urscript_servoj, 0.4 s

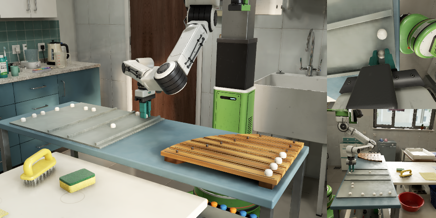R joints -13 59 114 130 -52 -93 -32, 436 -222 21, 0 0 -100, -100 1 0, 21. Torso joints 503. Base. Camera 1677 675 470, -81 -52 -27, -54 84 0
servoj([-0.2328, 1.0348, 1.9953, 2.2639, -0.9010, -1.6246, -0.5545])
rq_move(198)
set_torso([0.503])
set_base([0.000, 0.000, 0.0000])

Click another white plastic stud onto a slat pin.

servoj([-0.2258, 1.0450, 1.9578, 2.2959, -0.9331, -1.6595, -0.5702])
rq_move(255)
